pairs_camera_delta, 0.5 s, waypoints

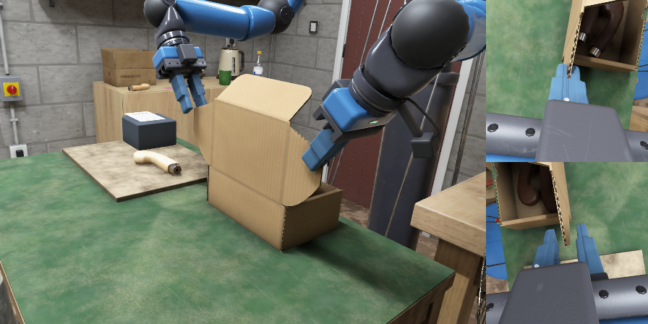R -100 -117 802, 33 93 -16, -77 17 -61, 25. L 105 -5 571, -42 60 68, 77 -16 61, 2. Base. Camera 1179, 6 -94 -33

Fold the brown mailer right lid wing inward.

R: position x=+6 y=+20 z=-4 rotation rx=+0.2 ry=+0.0 rz=+0.3 grip=-25 | L: position x=+0 y=+0 z=+1 rotation rx=+0.3 ry=+0.0 rz=+0.1 grip=-2 | base forward=+0 left=+0 turn_left=+0.0
